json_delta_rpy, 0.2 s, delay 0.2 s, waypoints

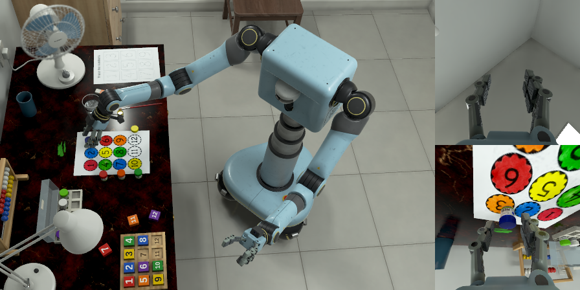R 687 -555 36, 46 -21 -86, 42 91 0, 50. L 777 238 322, 78 -9 62, 3 99 10, 60. Camera 1324 486 1753, -47 -31 -83, -63 77 7

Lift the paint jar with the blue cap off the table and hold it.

{"right": {"position": {"x": 0.5, "y": -0.2, "z": 0.8}}, "left": {"position": {"x": 0.8, "y": 0.7, "z": -0.5}, "rotation": {"roll": -0.2, "pitch": -0.1, "yaw": 0.1}}}
